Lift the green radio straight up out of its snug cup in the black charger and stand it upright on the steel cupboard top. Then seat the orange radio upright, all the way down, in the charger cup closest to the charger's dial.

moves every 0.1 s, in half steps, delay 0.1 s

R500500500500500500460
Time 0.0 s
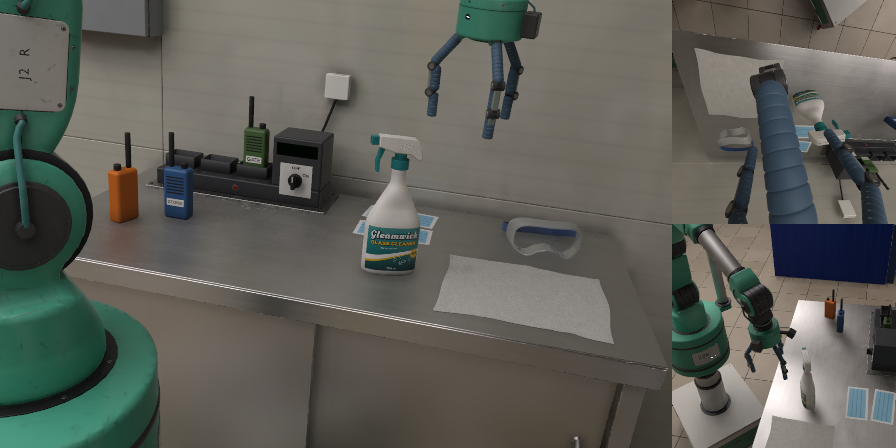C521 R563551512501600508419506442128e468434431

R488500514502496499460
R467500533502490496460
R443498558503482493500
R426498575501476492460
R420498584503470490476
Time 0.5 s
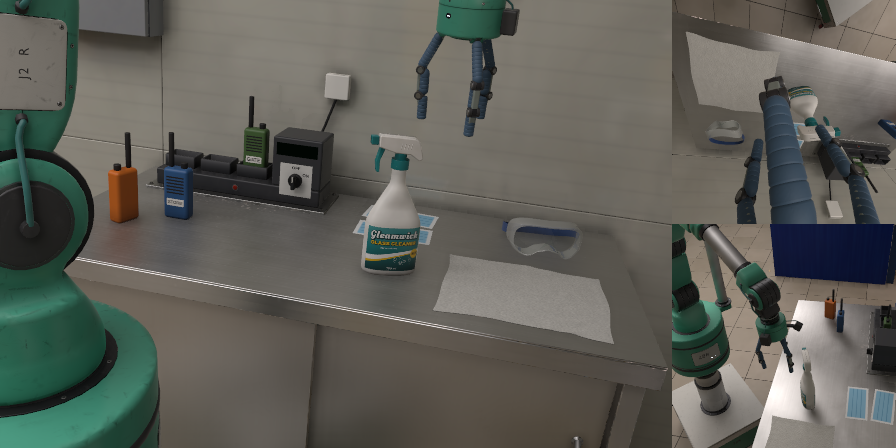C521 R553551522504599510426510433088e463433433

R416498586504466488500
R416500586506464488500
R418500588506462488500
R418498588508460487500
R418498588507458485500
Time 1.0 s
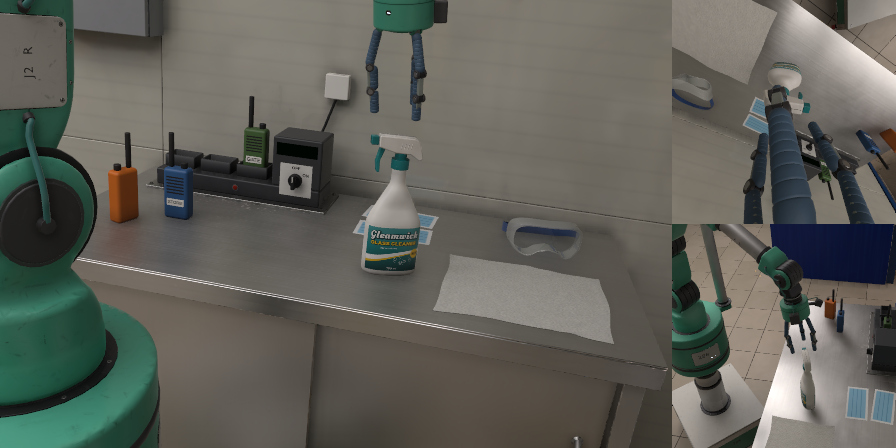C521 R532551544512598516453519414079e454432436

R416500586507458485500
R418506588507456485500
R416510586507456485500
R416514586507454485500
R416520586508454487500
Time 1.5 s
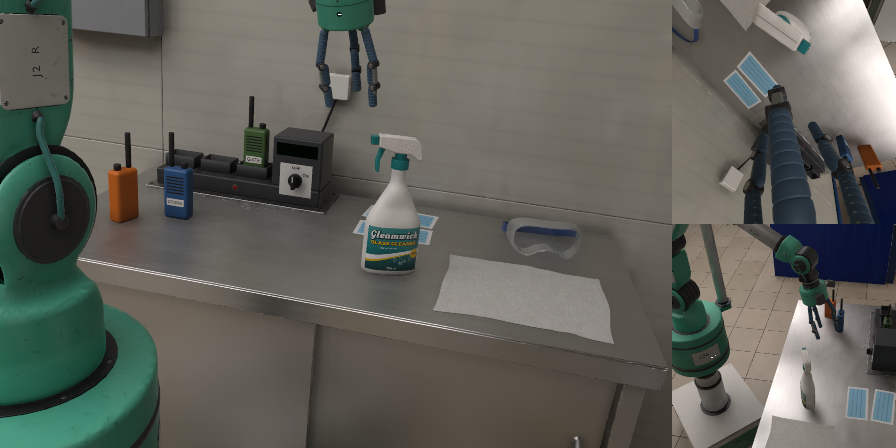C521 R511553566518595525492527404079e448433441

R421524586508454487500
R418526585508456484500
R418528585508456484500
R420530584507456485500
R423534584508458487500
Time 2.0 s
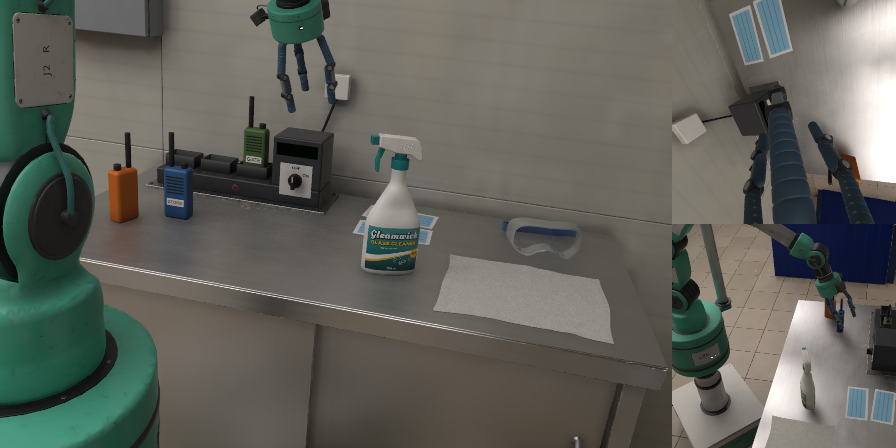C521 R490559588519591537533530411079e443436450

R420538584506460488500
R419534582506462488500
R420534584506462488500
R421536583506464488500
R424538583506468491500
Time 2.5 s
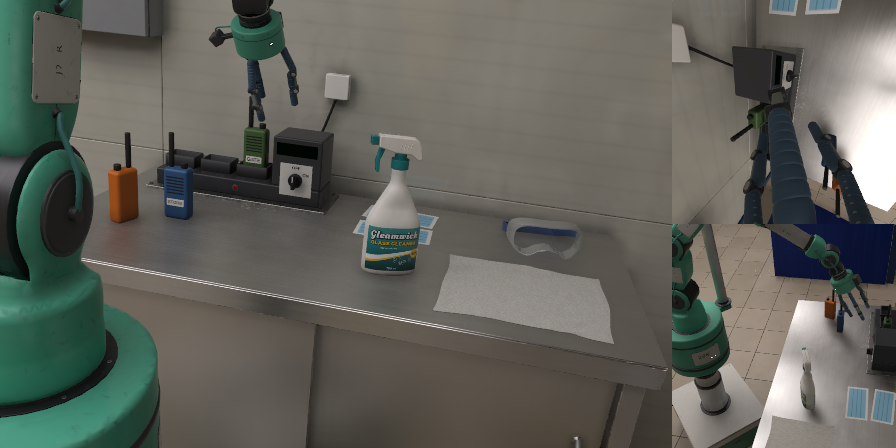C521 R469568609515587546564527428079e439443464

R429544583506472491500
R447548574505480494500
R470550558
R489540537
hold
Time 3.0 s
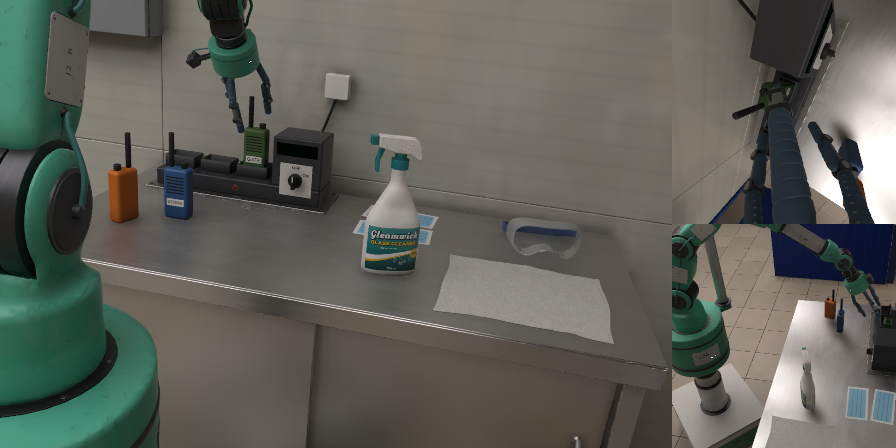C521 R457580625512586549575525438079e437452479

hold
R503496500
hold
R503510508
R506524515
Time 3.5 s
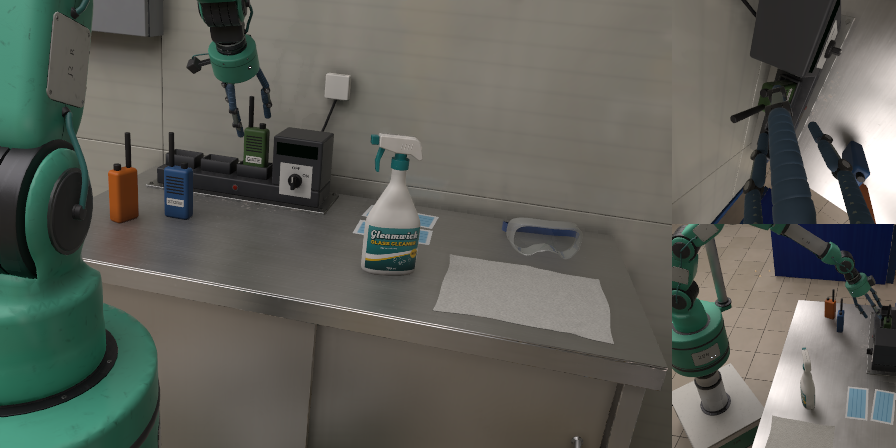C521 R457581626512586550574526438079e437453479

R509544526
R510556532
R512554534
R512556534
R509550530
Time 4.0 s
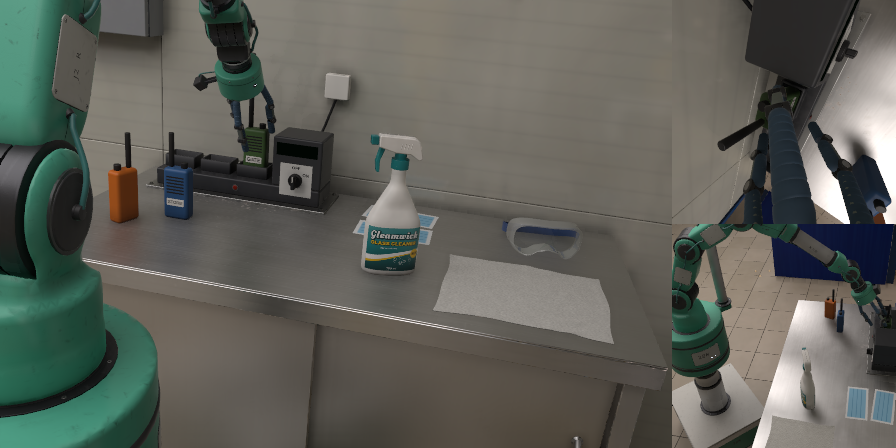C521 R460594634512586550574525438079e439462490

R507538524
R506524515
hold
hold
hold
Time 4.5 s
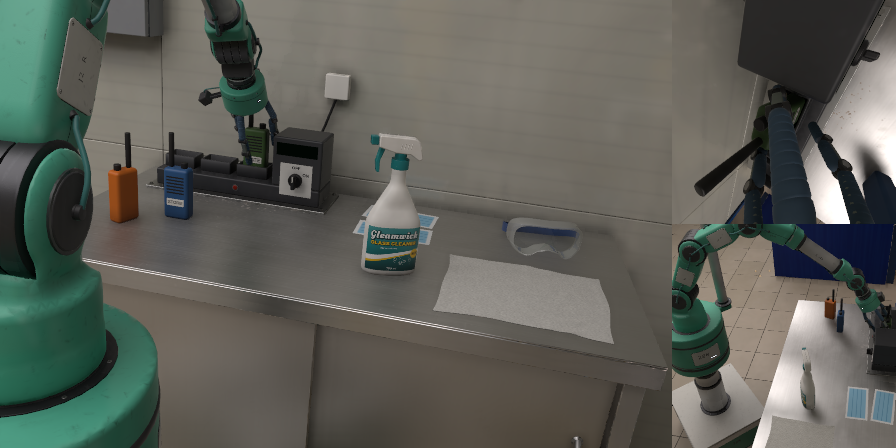C521 R461600638512586550574526438080e440467494

R500500500500500500475
R500500500
hold
hold
hold
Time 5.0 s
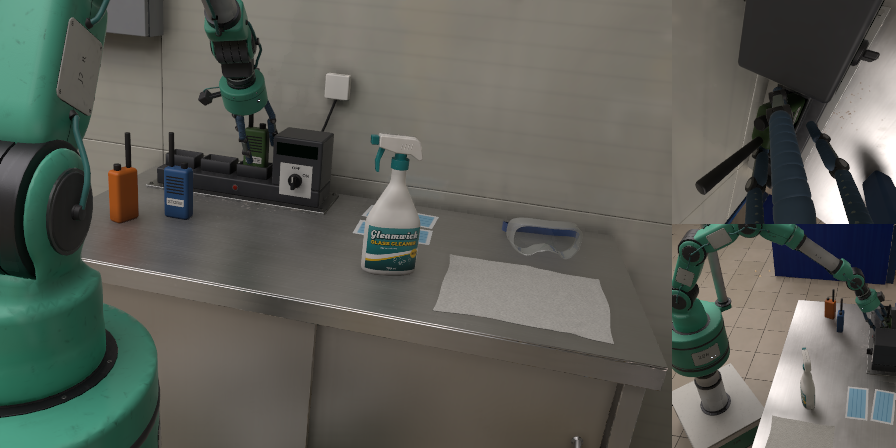C521 R461600638512586550574526438068e440467494

hold
hold
R499484498
R499458498
R497432490
R498420472
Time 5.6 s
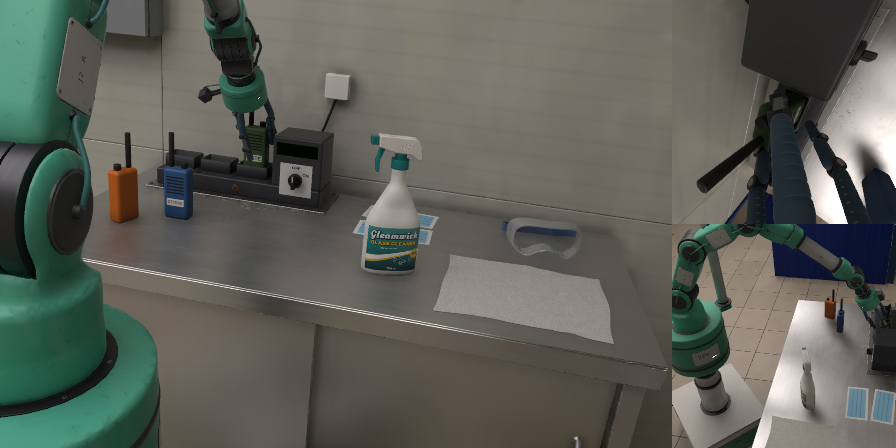C521 R461595637512586550574526438067e439463491

R492438444500496500500
R490462417500488500500
R496498397500484500500
R510520397498480501500
R527538403498480501500
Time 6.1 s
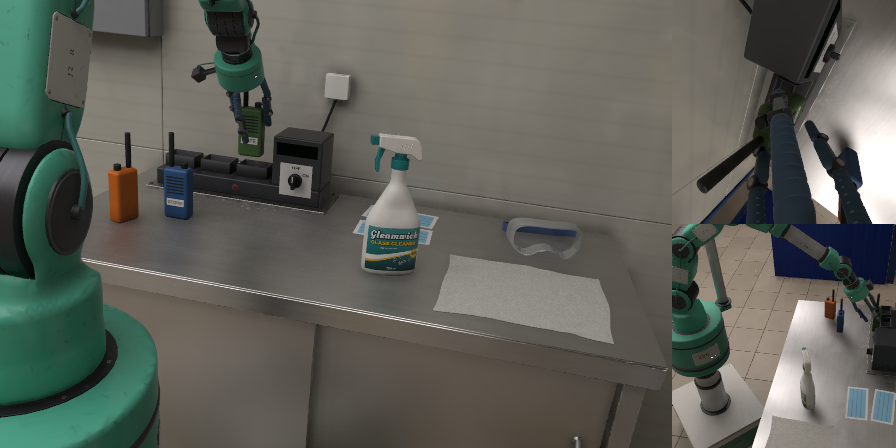C521 R460586619508585552579526445068e439451474

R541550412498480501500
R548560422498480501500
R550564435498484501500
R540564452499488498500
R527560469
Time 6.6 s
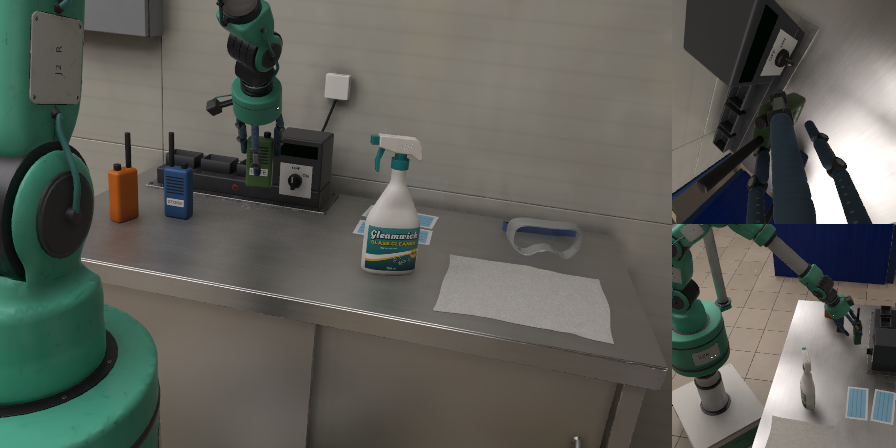C521 R470600599498586552587527458068e447454467

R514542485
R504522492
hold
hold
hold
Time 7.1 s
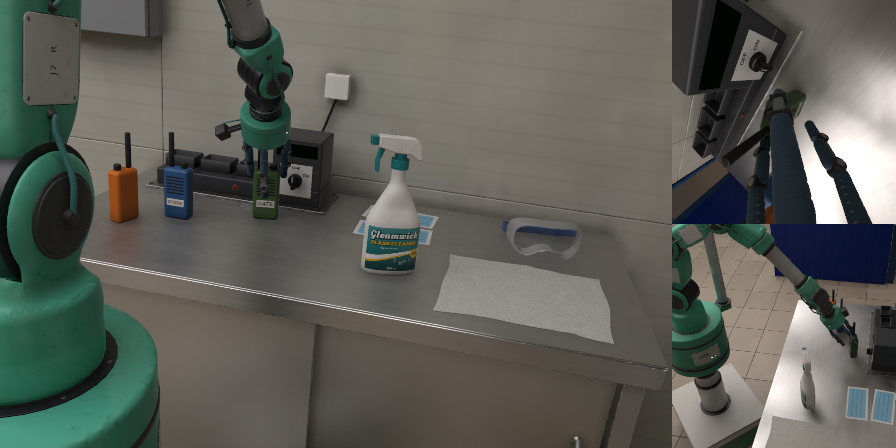C521 R473607596499586552588526460068e448457468

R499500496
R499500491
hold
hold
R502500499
